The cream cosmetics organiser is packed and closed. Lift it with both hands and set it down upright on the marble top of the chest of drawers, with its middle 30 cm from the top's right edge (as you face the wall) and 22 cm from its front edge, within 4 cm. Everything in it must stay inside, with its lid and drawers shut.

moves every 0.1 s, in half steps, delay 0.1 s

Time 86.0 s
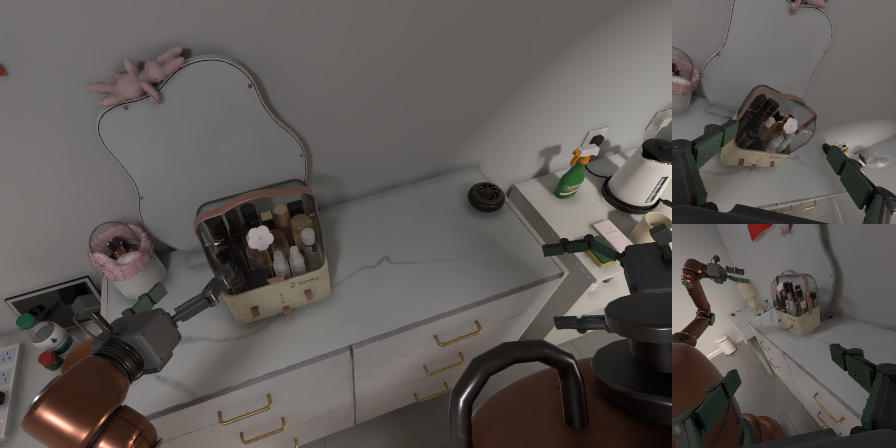C551 R586663342411543516519503598138e675711304 L431647340521540589591460497138e384691239

hold
R500496498 L500496498
R502486498e500488500 L502484498e499478484
R501472496e500474498 L501470496e499458474
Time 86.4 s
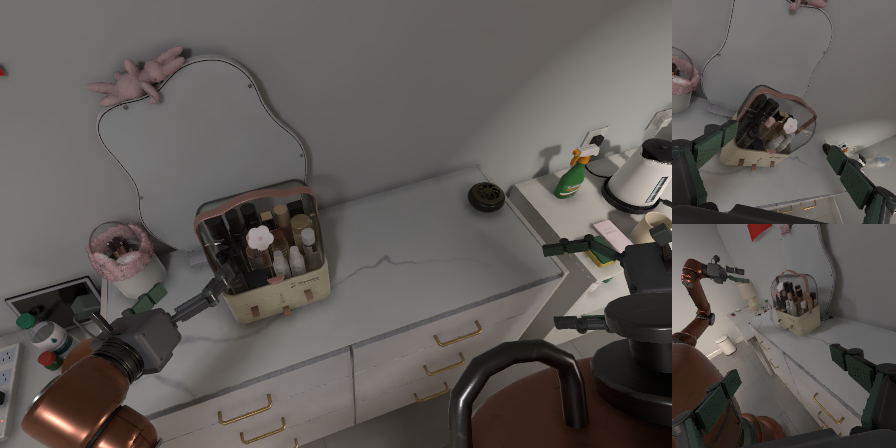C551 R586662342411543516519503598138e675711304 L431646340521540589591460497138e384691239

R501456496e499458496 L501452496e502436465
R501440496e501442494 L501440494e504424465
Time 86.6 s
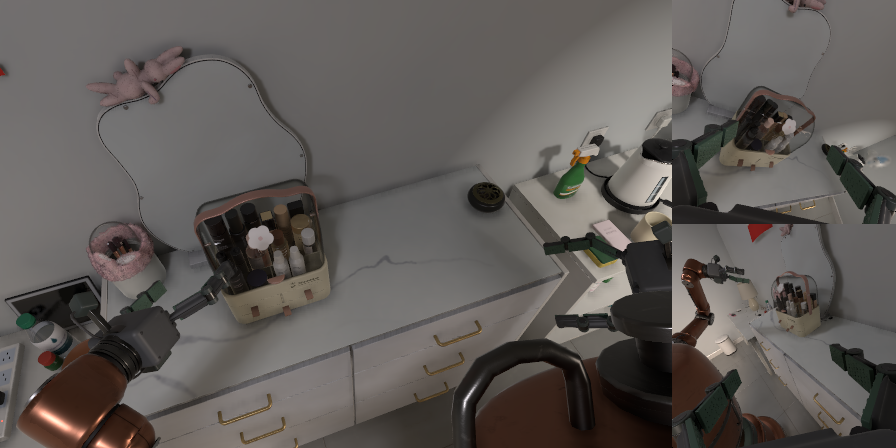C551 R586660342411543516519503598138e675710304 L432644340521540589591460497138e383689237

R502428498502500500500e501430494 L501428496e504414469
R500424500e503424493 L500424498e505412473
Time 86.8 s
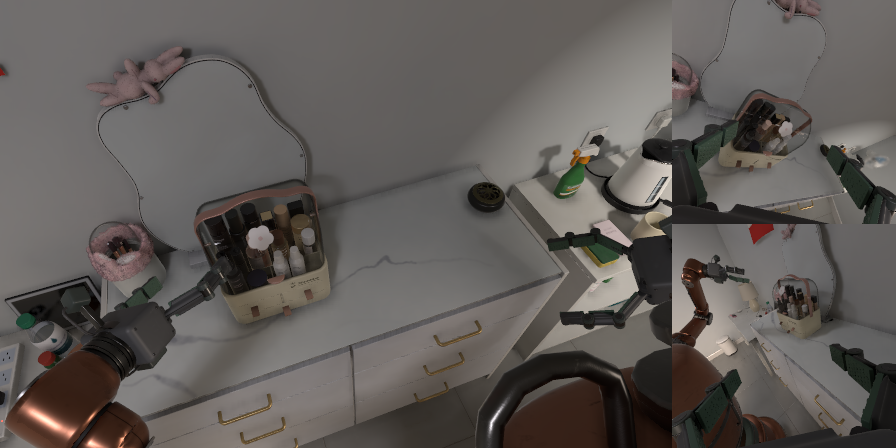C551 R586654342411543516519502598138e675703304 L432638339521540589591460497138e384680234

R500426500e503424493 L500426498e506414477
R500430498e502428491 L500430500502500500500e505422481
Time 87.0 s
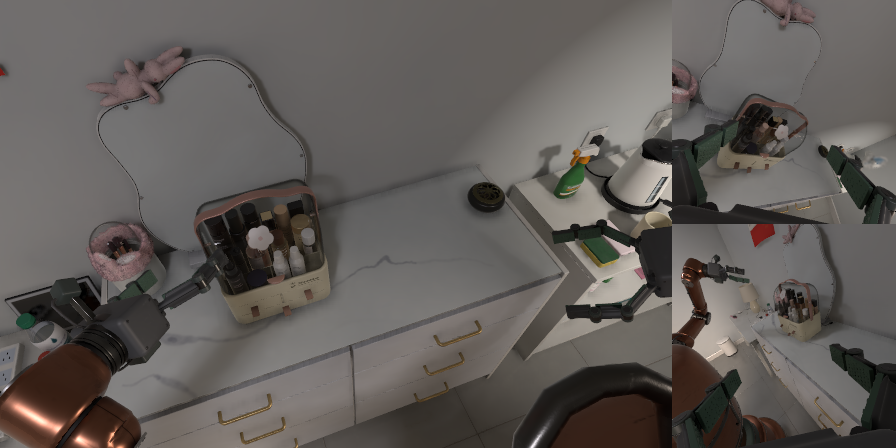C551 R587648342411543516519502598138e675697303 L432632339521540589591460497138e384673232

R500436500e502432491 L500436500e505428483
R500440500e502438491 L500442500e505434485
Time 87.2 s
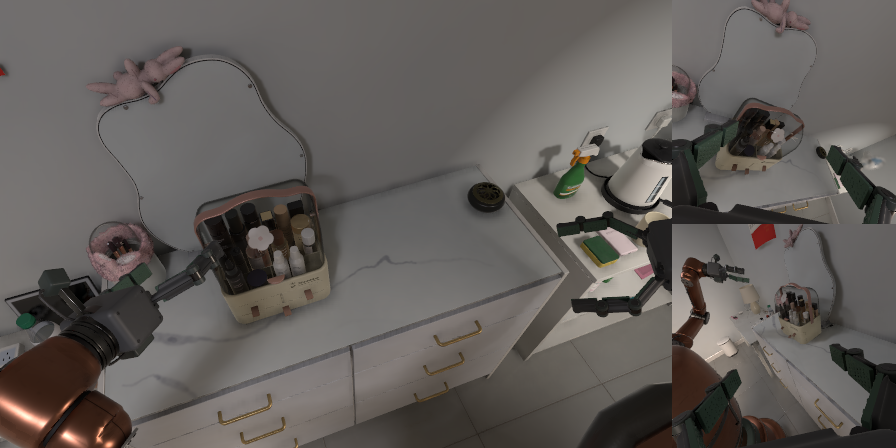C551 R586643341411543516519502598138e675692303 L432627339521540589591460497138e385667230

R500444500e502442491 L500444500e506438487
R500444500e501442492 L500444500e504438487
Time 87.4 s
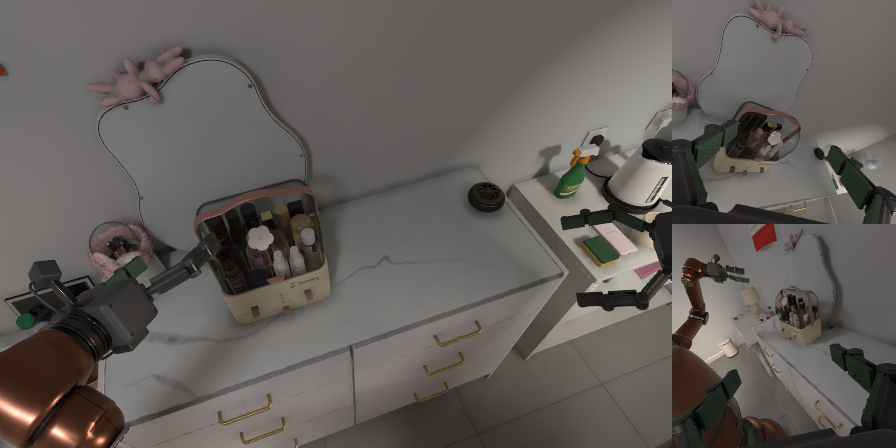C551 R586639342411543516519502598138e676687302 L432623339521540589591460497138e385663229

R500440500e501438492 L498440500e504432489
R500438500e501434492 L498436500e504428489
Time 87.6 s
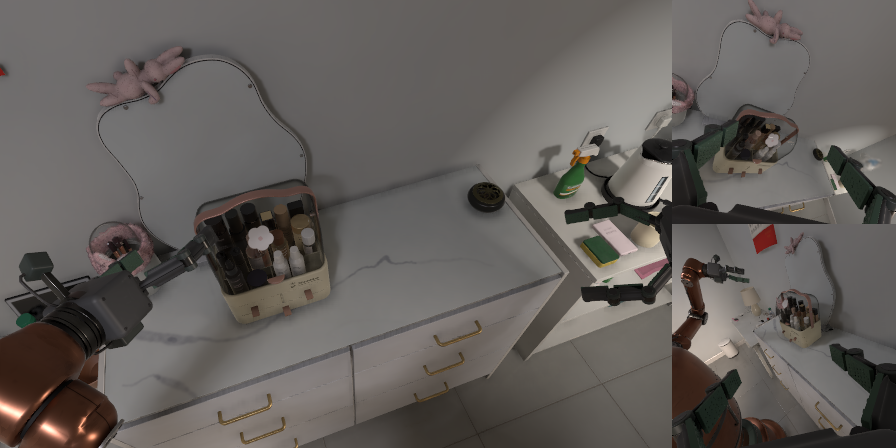C551 R587636342411543516519502598138e676685302 L432620339521540589591460497138e385660229

R500436500e502434491 L500436500e504428489
R500438500e502436491 L500440500e504430489
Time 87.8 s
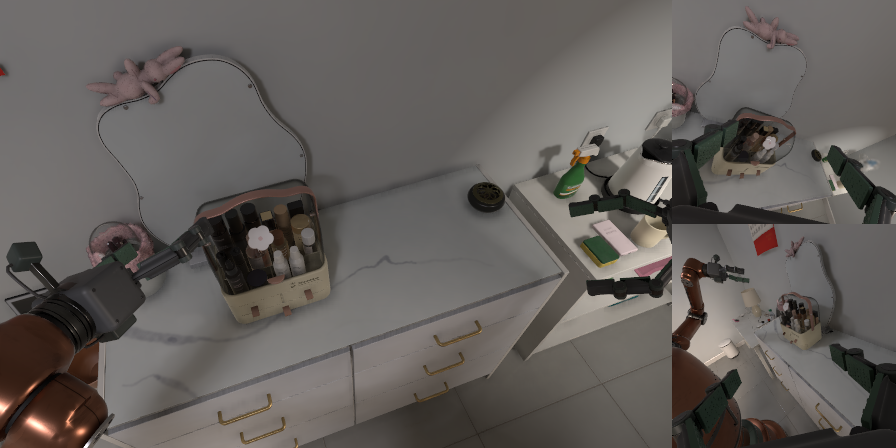C551 R586630342411543516519502598138e676677301 L432614340521540589591460497138e386652228

R498440502e503436493 L500442502e504432491
R498446502e501442494 L498448502e504438491
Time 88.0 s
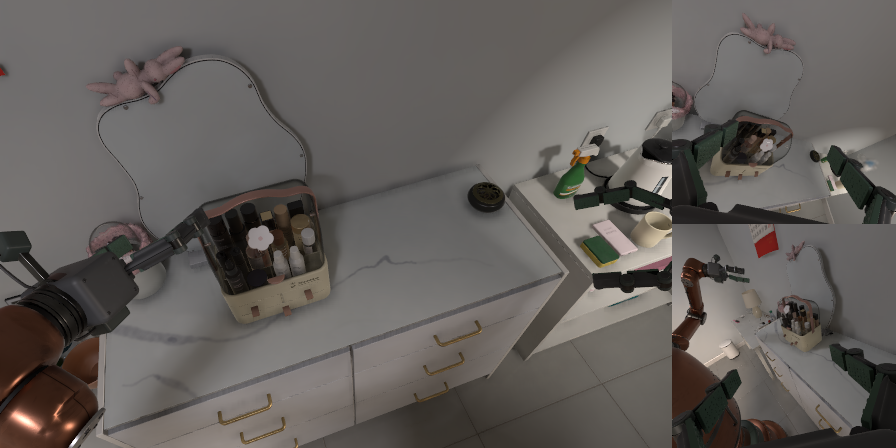C551 R586625342411543516519502598138e676672300 L432609340521540589591460497138e386647227

R498450502498500500500e501446492 L498452502498500500500e502438489
R500458502e501454492 L498458500e501444486
